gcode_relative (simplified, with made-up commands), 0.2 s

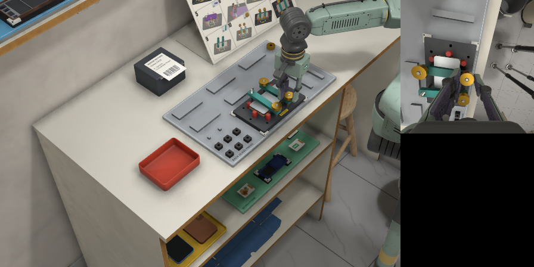R 573 -35 927, 0 0 -100, -99 -14 0, 27. Base. Camera -126 984 2080, 50 -46 -73, -72 -69 -5

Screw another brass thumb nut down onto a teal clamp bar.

G91 G1 X0.1 Y0.4 Z-0.1 A-0.2 B-0.2 C-18.3 S22.0
